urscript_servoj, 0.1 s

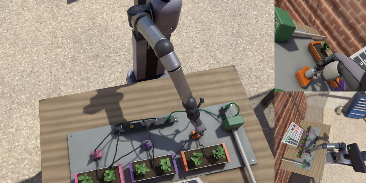R joints 108 -7 11 61 -35 -5 29, 675 -9 920, 9 6 -99, 97 20 10, 4, tips 13 29 105, 20 44 106, 5 48 106, -9 34 54. Torso joints 831. Base. Camera 987 -450 2263, -42 13 -90, 30 95 0
servoj([1.8808, -0.1273, 0.1909, 1.0592, -0.6075, -0.0954, 0.5126])
rq_move(241)
set_thumb([0.013, 0.029, 0.105])
set_index([0.020, 0.044, 0.106])
set_middle([0.005, 0.048, 0.106])
set_ring([-0.009, 0.034, 0.054])
set_torso([0.831])
set_base([0.000, 0.000, 0.0000])

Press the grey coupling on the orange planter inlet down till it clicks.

servoj([1.8469, -0.1324, 0.1820, 1.0372, -0.6065, -0.0870, 0.5136])
rq_move(255)
set_thumb([0.014, 0.038, 0.102])
set_index([0.019, 0.039, 0.104])
set_middle([0.005, 0.044, 0.104])
set_base([0.000, 0.000, -0.0001])
